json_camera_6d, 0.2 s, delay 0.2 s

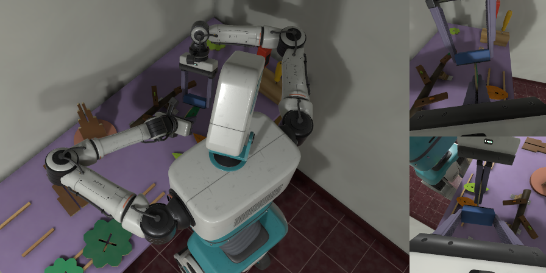R -29 -134 1499, -5 82 57, -89 -30 35, 89. L -47 -65 1503, 41 -15 90, 88 30 -36, 3. Base. Camera 1422, 2 -49 -87
{"right": {"position": [-0.029, -0.134, 1.499], "rotation": [-0.461, 0.487, -0.741, -0.886, -0.302, 0.352], "gripper": 0.089}, "left": {"position": [-0.047, -0.065, 1.503], "rotation": [0.218, -0.942, -0.256, 0.884, 0.301, -0.356], "gripper": 0.003}, "base": [0.000, 0.000, 0.000]}

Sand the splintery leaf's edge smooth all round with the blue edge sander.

{"right": {"position": [-0.040, -0.125, 1.477], "rotation": [-0.462, 0.482, -0.745, -0.886, -0.297, 0.357], "gripper": 0.079}, "left": {"position": [-0.048, -0.065, 1.501], "rotation": [0.203, -0.940, -0.276, 0.885, 0.296, -0.359], "gripper": 0.000}, "base": [0.000, 0.000, 0.000]}
